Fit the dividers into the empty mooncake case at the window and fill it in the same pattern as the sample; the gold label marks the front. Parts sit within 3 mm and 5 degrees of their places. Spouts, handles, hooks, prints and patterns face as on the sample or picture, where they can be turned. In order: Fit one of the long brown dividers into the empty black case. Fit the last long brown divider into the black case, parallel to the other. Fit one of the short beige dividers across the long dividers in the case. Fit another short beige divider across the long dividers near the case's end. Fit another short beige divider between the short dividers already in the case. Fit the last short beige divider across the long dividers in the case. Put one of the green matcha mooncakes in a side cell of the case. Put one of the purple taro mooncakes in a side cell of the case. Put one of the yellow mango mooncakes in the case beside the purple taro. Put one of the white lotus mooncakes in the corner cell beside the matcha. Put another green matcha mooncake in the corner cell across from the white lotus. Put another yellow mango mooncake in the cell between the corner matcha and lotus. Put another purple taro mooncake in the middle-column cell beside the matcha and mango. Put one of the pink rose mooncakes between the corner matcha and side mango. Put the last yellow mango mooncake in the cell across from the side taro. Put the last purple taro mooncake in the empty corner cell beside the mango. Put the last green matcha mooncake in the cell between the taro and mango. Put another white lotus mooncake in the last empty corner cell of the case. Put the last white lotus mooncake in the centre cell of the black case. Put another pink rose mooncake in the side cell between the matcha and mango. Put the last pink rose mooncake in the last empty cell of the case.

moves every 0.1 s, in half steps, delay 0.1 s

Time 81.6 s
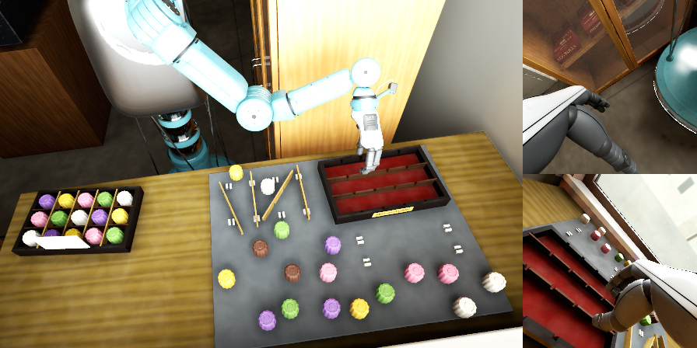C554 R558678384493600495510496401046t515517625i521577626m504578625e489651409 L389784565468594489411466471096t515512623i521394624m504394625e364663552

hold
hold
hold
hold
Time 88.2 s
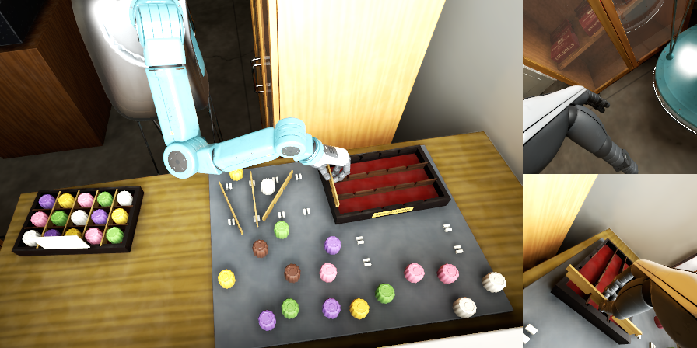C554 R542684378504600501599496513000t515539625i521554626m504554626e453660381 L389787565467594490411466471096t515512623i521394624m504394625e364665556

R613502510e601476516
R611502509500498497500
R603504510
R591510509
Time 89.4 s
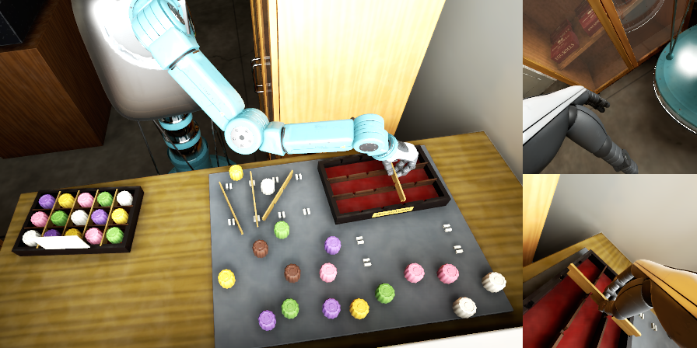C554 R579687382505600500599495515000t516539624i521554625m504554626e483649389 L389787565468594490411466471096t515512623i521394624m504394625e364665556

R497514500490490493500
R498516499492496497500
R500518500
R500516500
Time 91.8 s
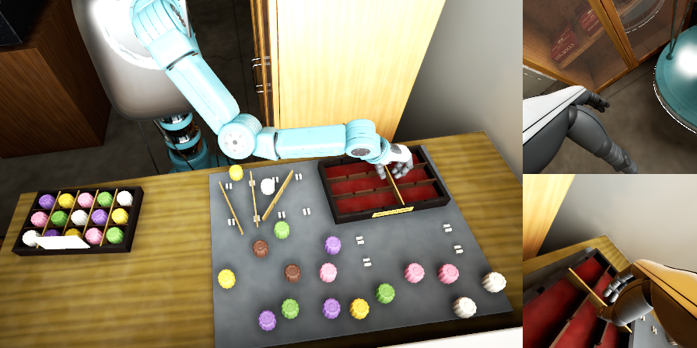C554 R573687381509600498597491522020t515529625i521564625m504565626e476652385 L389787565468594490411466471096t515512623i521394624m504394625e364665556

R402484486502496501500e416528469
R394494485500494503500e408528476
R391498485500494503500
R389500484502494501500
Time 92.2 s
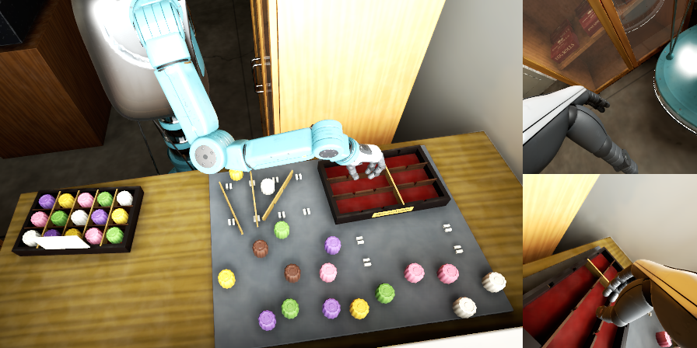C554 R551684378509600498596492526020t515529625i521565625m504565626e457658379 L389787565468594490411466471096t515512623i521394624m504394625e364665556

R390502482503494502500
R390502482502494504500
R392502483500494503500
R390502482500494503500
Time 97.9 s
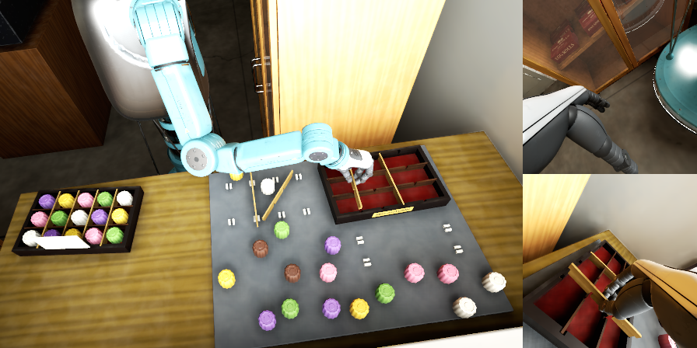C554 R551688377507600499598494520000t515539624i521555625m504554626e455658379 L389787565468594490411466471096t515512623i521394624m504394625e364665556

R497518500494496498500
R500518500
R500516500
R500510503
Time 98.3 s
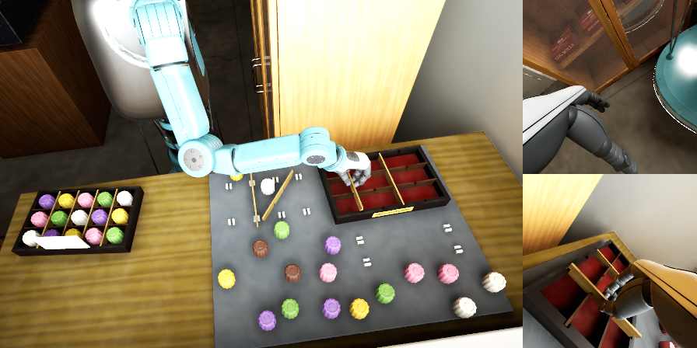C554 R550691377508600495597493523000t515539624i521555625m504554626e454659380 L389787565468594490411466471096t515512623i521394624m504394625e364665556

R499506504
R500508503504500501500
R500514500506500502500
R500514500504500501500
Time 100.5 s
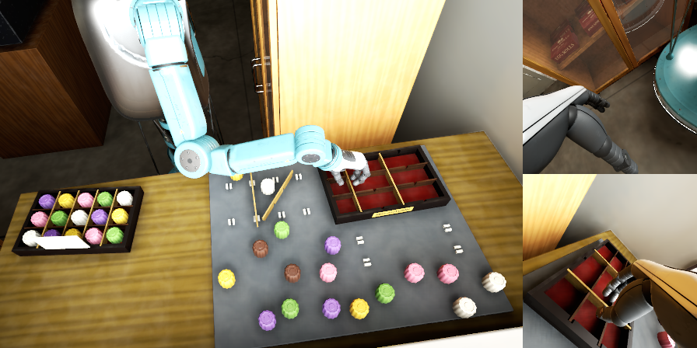C554 R544686376507600498599493514021t515529625i521565625m504565625e447660379 L389787565468594490411466471096t515512623i521394624m504394625e364665556

R407492477502534501500e419524524
R405498476502534501500e419522534
R405500476502534501500
R405502476502534501500
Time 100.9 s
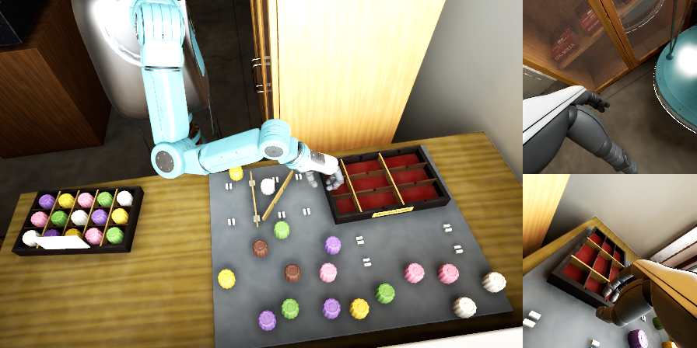C554 R524684371506600498599493489021t515529625i521565625m504565625e429664386 L389787565468594490411466471096t515512623i521394624m504394625e364665556

R404506478500534503500
R407508477500534503500
R416518479502532501500e422492534
R429526481502528501500e421478518
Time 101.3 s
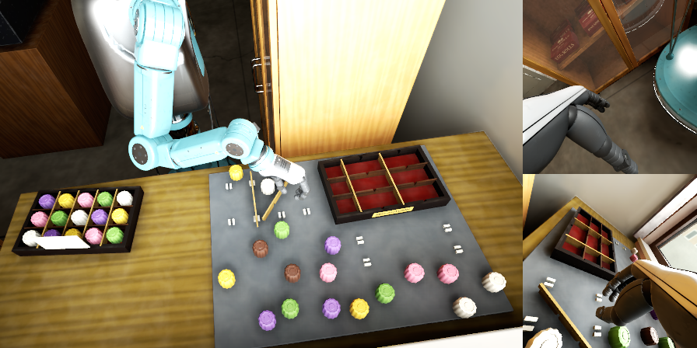C554 R506685367505600497594494467021t515529625i521565625m504565625e417666393 L389787565468594490411466471096t515512623i521394624m504394625e364665556

R450532487502522501500e438474506
R472530494500514500500e462480501
R490520497500508500500e483490500
hold
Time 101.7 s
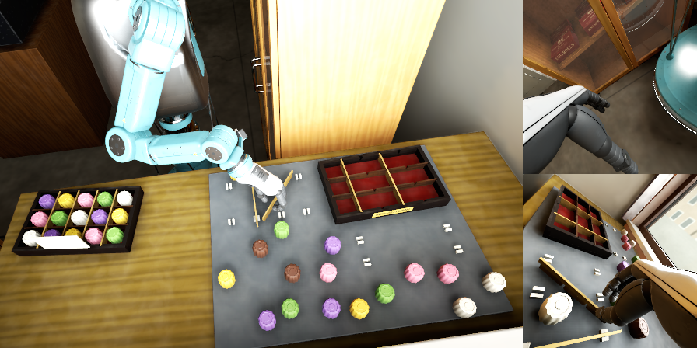C554 R495691364505600497587495452021t515529625i521565625m504565625e404661395 L389787565468594490411466471096t515512623i521394624m504394625e364665556

hold
hold
R500516500t500506500i500495500m500496500e493494492
R500530500e487486488
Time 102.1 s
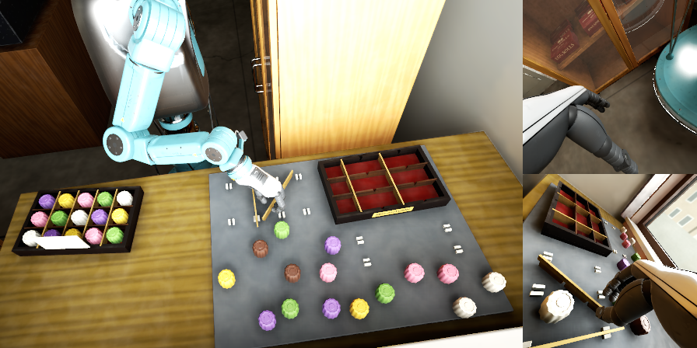C554 R495693364505600498587495450019t515530625i521564625m504564625e403660394 L389787565468594490411466471096t515512623i521394624m504394625e364665556

R498528499t500506500i500495500m500496500e488484486
R498520499t500506500i500495500m500495500e493488490
Rt500505500i500495500
Rt500505500i500495500m500495500
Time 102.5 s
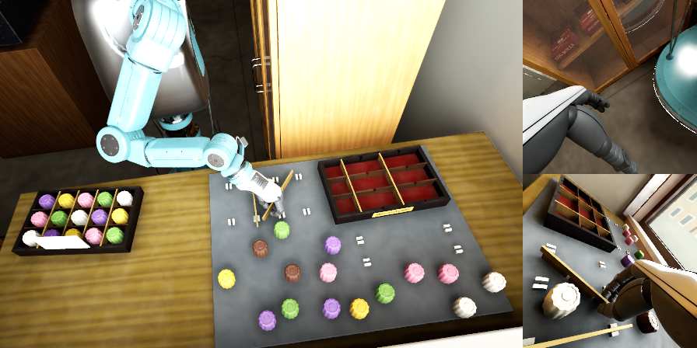C554 R495698363505600497587495450007t515537625i521558626m504559625e401658392 L389787565468594490411466471096t515512623i521394624m504394625e364665556

Rt500506500i500494500m500495500
Rt500502499i500497500m500495500
Rt500504499i500497499m501500500
R500500500t501508497i499496498m501499499
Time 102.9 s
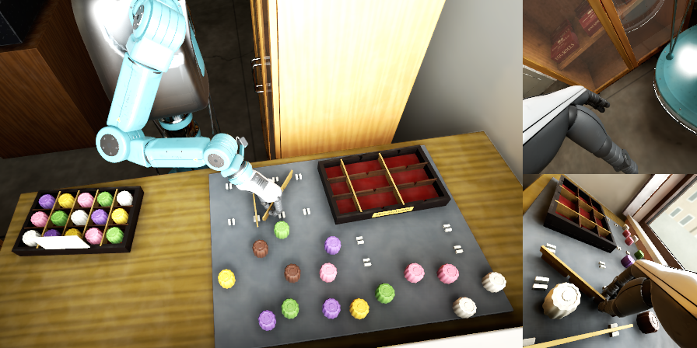C554 R495698363505600498587495450001t515538625i522554626m504555626e401658392 L389787565468594490411466471096t515512623i521394624m504394625e364665556

R500492500t501509497m500500499
R500478500m500498499
R503456500500498500500i500495498
R510438500500496500500
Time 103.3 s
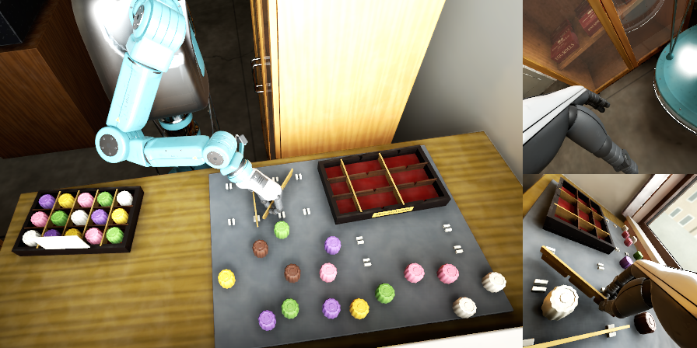C554 R495693363505600497587495451000t515540625i521555626m504556625e401657390 L389787565468594490411466471096t515512623i521394624m504394625e364665556

R540438503500486500500
R576448505500476500500
R600468503500472500500
R609486505500472500500
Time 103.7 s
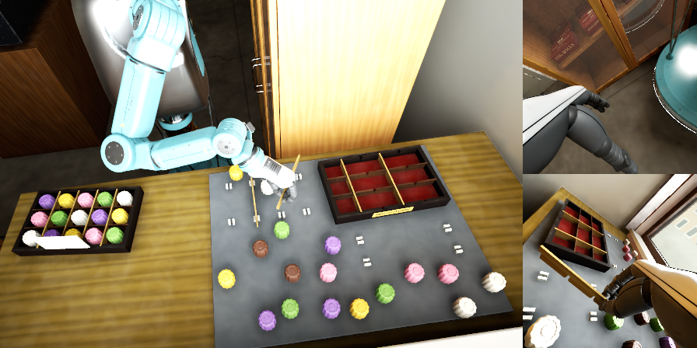C554 R509682364505600498593495464000t515540625i522555626m504556625e414654377 L389787565468594490411466471096t515512623i521394624m504394625e364665556

R611496506500472500500
R611498506500472500500
R612500507500472500500
R612500507501472498500
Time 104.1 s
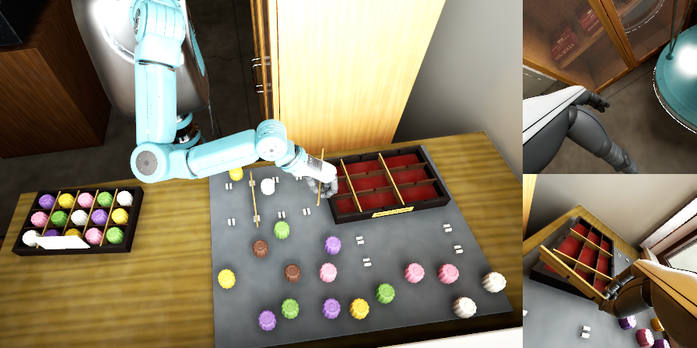C554 R533682366504600499599496484000t515540625i522555626m504556625e436650368 L389787565467594490411466471096t515512623i521394624m504394625e364665556

R612502507500472497500
R610502508500472497500
R602506507501474498500
R592510504501476498500
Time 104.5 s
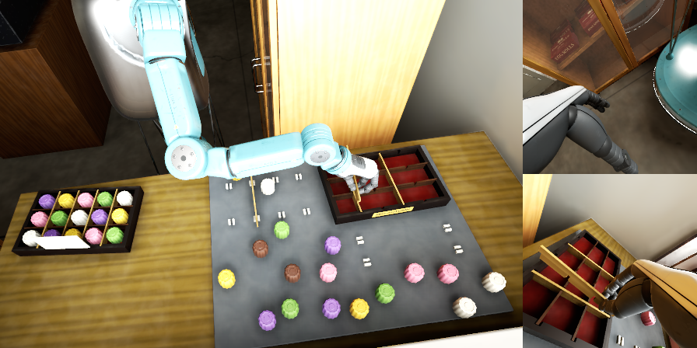C554 R556682367504600501600496504000t515540625i522555626m504556625e458642365 L389787565467594490411466471096t515512623i521394624m504394625e364665556

R569516505500480497500
R546518505500486497500
R522514504
hold
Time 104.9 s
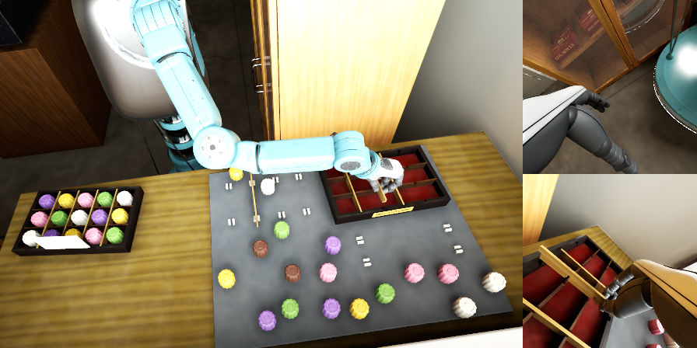C554 R567685367505600501599495515000t515540625i522555626m504556625e470640369 L389787565467594490411466471096t515512623i521394624m504394625e364665556

R502502501
Rt501507498m500497498
hold
hold
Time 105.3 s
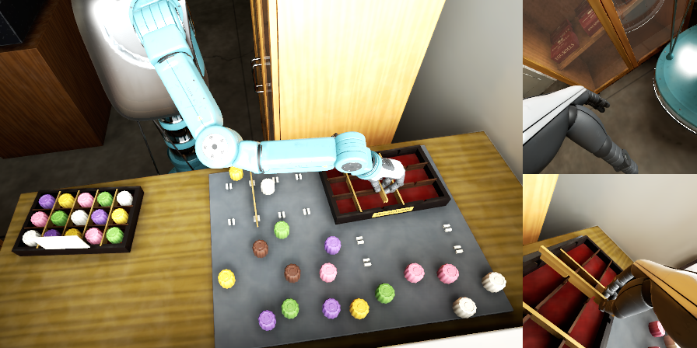C554 R567685368505600501599494515000t515540625i522555626m504555625e470641369 L389787565468594490411466471096t515512623i521394624m504394625e364665556

hold
R497512498503500500500
R495522496504502498500
R495524496501502498500
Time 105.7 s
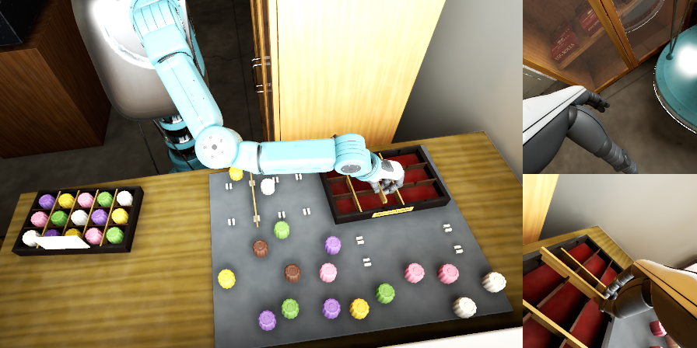C554 R566687367506600503599494514000t515540625i522554626m504555625e469642370 L389787565468594490411466471096t515512623i521394624m504394625e364665556

R498518499497500498500
R500518500
R500516500
R499510502
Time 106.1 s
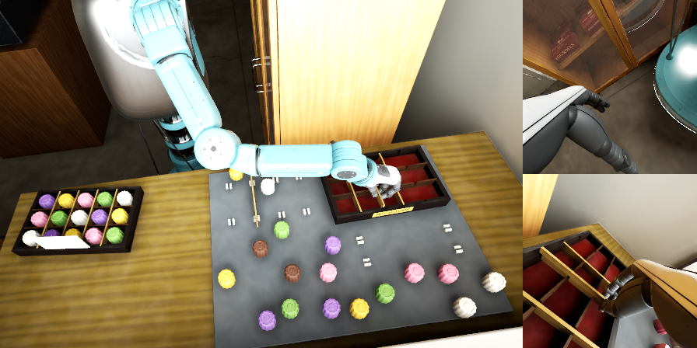C554 R566691367507600501599493514000t515540625i522554626m504555625e468643371 L389787565468594490411466471096t515512623i521394624m504394625e364665556

R499506504
R500510503502500501500
R500516500506500502500
R500516500
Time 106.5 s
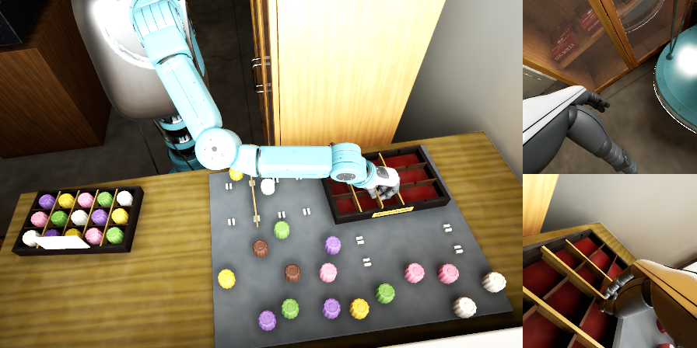C554 R566693367507600502599493514000t515540625i522554626m504555625e469644371 L389787565468594490411466471096t515512623i521394624m504394625e364665556

R500512500
R500506500
R500504500
hold
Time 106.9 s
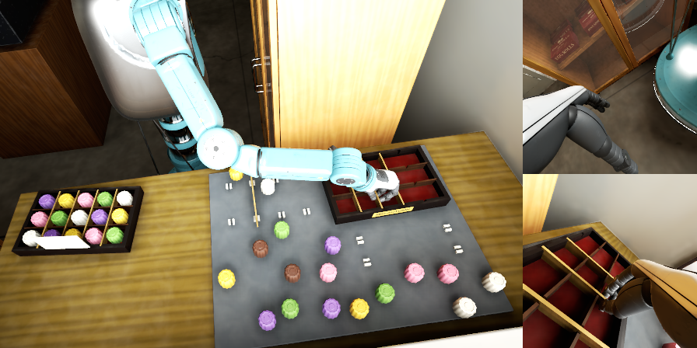C554 R566695367506600504599493514000t515540625i522555626m504555625e469644372 L389787565468594490411466471096t515512623i521394624m504394625e364665556

hold
Rt501506499i499496499m500498500
R500500500t500502500i500499500m500499500
Rt500499500i500501500m500501500
Ri500501500
Rt500498499i500502499m500502499
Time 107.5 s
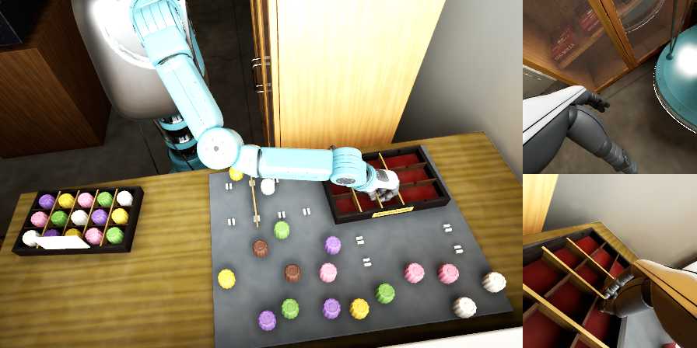C554 R566695367506600504599493514002t515539625i522555626m504556625e469644372 L389787565468594490411466471096t515512623i521394624m504394625e364665556

R500498500t500497500i500503500m500503500
R500484500t500493500i500505500m500506500
R496468499t500491500i500508500m500509501
R477458500m500506501
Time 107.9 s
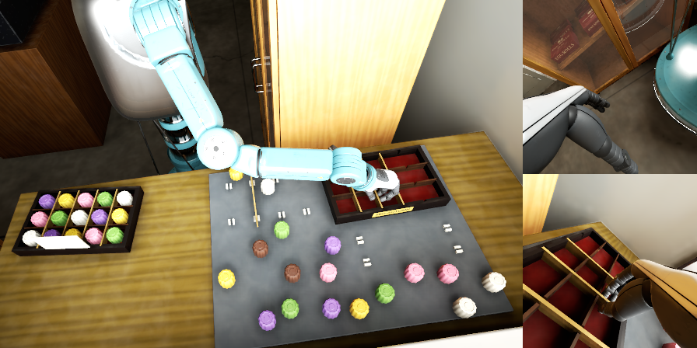C554 R566694367506600504599494514009t515535625i521559626m504560625e469644372 L389787565468594490411466471096t515512623i521394624m504394625e364665556

R453456502m500502501
R426468504
R408482506
R400494507500502500500
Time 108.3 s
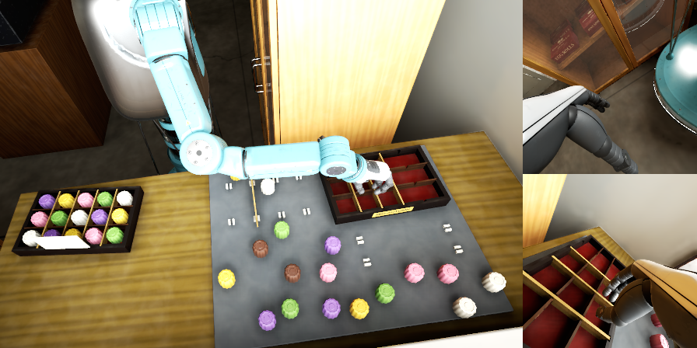C554 R554685368506600503599493514021t515529625i522565625m504565626e453642364 L389787565468594490411466471096t515512623i521394624m504394625e364665556

R398496506499502502500
R395500506
R395502506
R396502504499500502500
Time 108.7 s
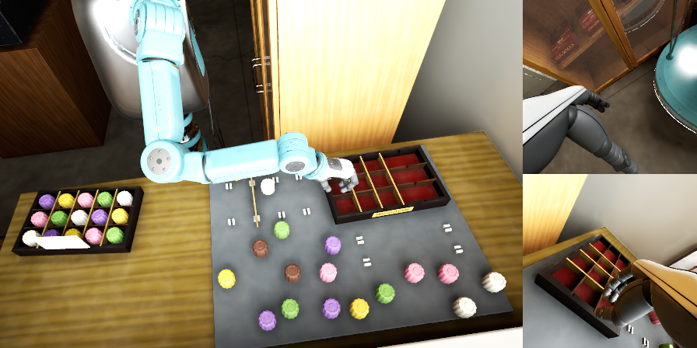C554 R532684369506600503599493513021t515529625i522565625m504565626e432646365 L389787565468594490411466471096t515512623i521394624m504394625e364665556

R398502506499502502500
R398502506
R397502507
R397504507499500502500
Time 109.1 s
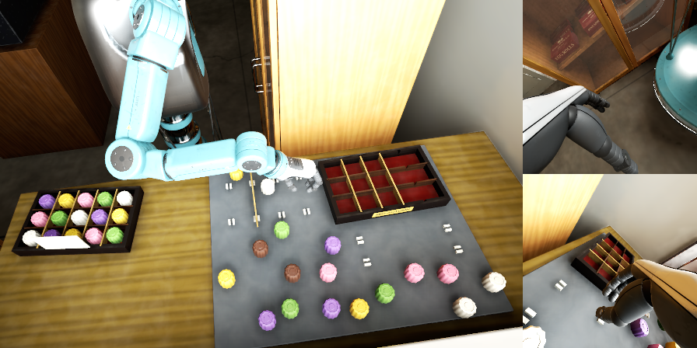C554 R510684371506600502599494512021t515529625i522565625m504565626e410646372 L389787565468594490411466471096t515512623i521394624m504394625e364665556

R398508506
R409516504e417486553
R422526504e437500560
R448532503e460508550
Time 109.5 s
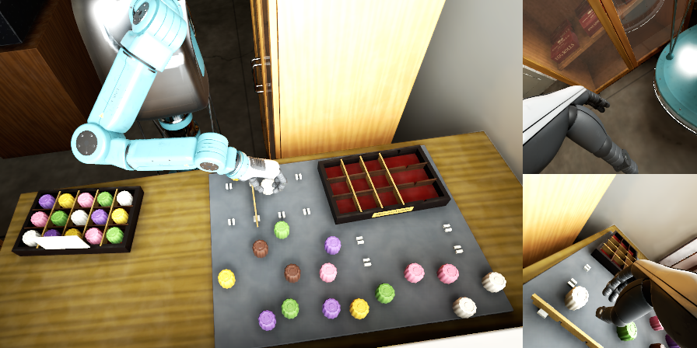C554 R490687372506600501599494512021t515529625i522565625m504565626e392644383 L389787565468594490411466471096t515512623i521394624m504394625e364665556

R470532503499500502500
R487522500
hold
R500500500
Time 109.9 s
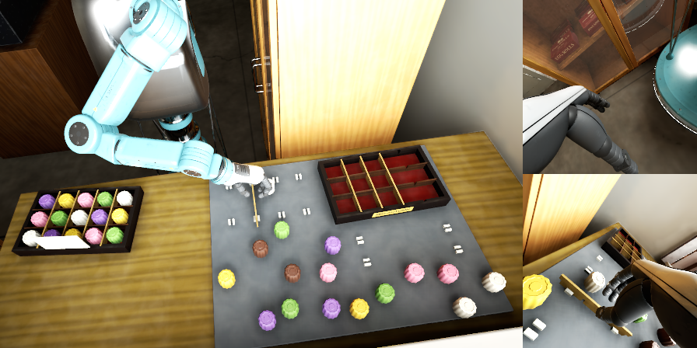C554 R484692372505600500599495512021t515529625i522565625m504565626e389645387 L389787565468594490411466471096t515512623i521394624m504394625e364665556

hold
hold
hold
R500516500t500507500i500495500m500494500
R500530500
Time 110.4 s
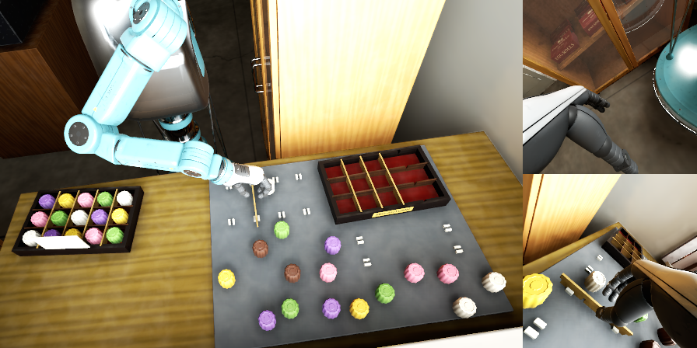C554 R484693372505600500599495512019t515530625i522564625m504563626e389645388 L389787565468594490411466471096t515512623i521394624m504394625e364665556

R500530500t500506500i500495500m500494499
R500520500t500506500i500495500m500493499
Rt500505500i500495500
Rt500505500i500494500m500495500
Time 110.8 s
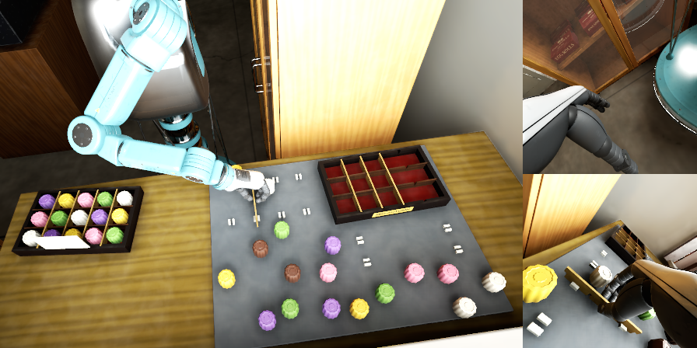C554 R484698372505600500599495512004t515538625i522557626m504555625e390646389 L389787565468594490411466471096t515512623i521394624m504394625e364665556

Rt500501500i500494500m501500500
Rt500503499i500497500m500499500
Rt501508498i499498499m500498499
Rt501509497i499498498
